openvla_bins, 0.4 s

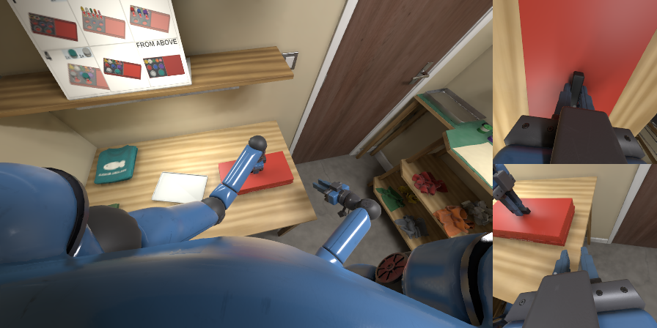R 342 95 783, -43 -31 85, 85 -46 27, 24. L 48 30 875, 0 50 86, 23 84 -49, 18. Base. Camera 851, 0 -51 -86

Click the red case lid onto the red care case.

128 128 128 128 128 128 66 129 125 124 128 128 128 1 128 128 128
